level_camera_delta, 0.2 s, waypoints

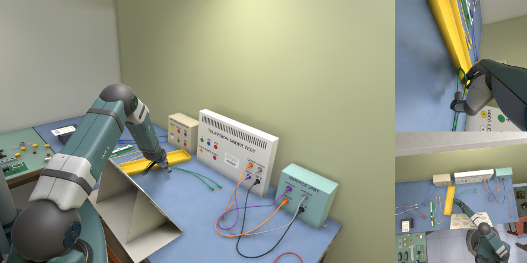R -104 689 1018, 52 82 24, -41 0 91, 12, tips 17 28 106, 17 67 108, 7 44 74. Base. Camera 720, 2 43 90, 100 -5 0

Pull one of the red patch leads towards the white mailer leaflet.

R500484500500500500499t500500500i500500500m500500500 B500500500
